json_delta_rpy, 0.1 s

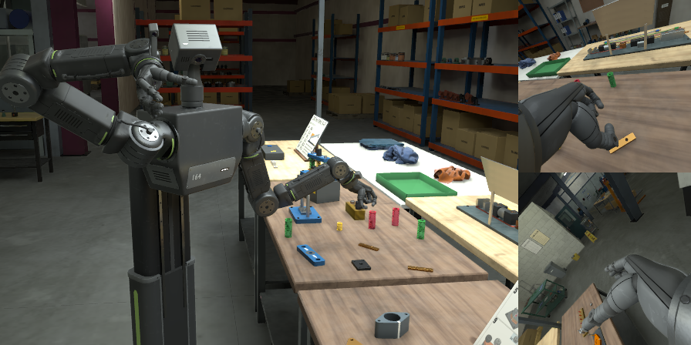R 381 -365 642, 96 14 -23, 6 -95 -30, 81, tips 13 -10 103, 18 89 104, 3 90 105, -11 90 102, -24 88 86. L 319 629 154, 39 -5 -92, -16 -99 -1, 18, tips 14 -18 91, 14 -61 91, 5 -37 63, -9 -33 55, -18 -33 50. Base. Camera 1108 -1033 714, -60 76 -23, 79 62 0

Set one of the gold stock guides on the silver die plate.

{"left": {"position": {"x": -1.1, "y": 0.1, "z": -0.7}}}
